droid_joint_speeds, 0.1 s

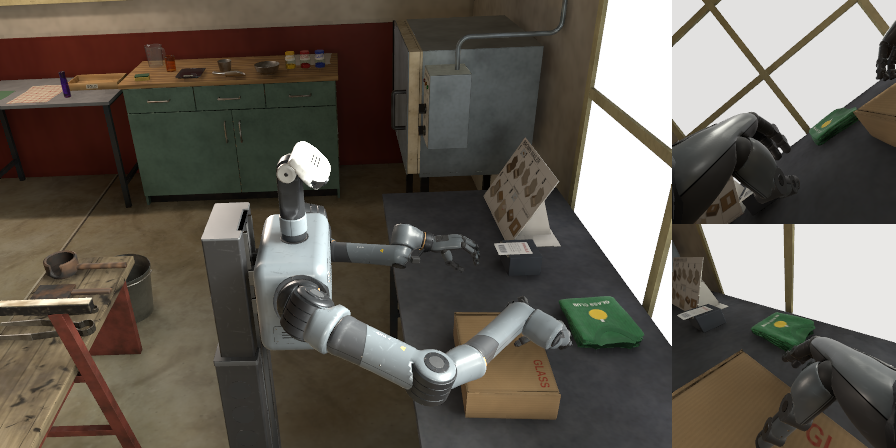R joints 64 42 -64 80 88 -40 37, 678 4 116, -25 54 -81, 94 33 -6, 96, tips 17 -13 122, 29 104 124, 6 107 125, -18 107 121. L joints -18 45 -4 127 2 -32 43, 548 337 143, 59 -2 -81, -81 1 -59, 34, tips 17 -22 124, 26 -72 125, 6 -72 125, -15 -72 121. Torso joints 634. Base. Camera 191 -1305 1210, -3 87 -48, 100 1 -4

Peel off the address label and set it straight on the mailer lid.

[0.00, 0.00, 0.00, -0.01, 0.01, 0.00, -0.01, 0.00, 0.000, 0.000, 0.000, 0.000, 0.000, 0.000, 0.000, 0.000, 0.000, 0.000, 0.000, 0.000, 0.05, 0.07, 0.24, -0.57, 0.21, 0.63, -0.12, 0.65, 0.000, 0.000, 0.000, 0.000, 0.000, 0.000, 0.000, 0.000, 0.000, 0.000, 0.000, 0.000, 0.000, 0.000, 0.000, 0.00]
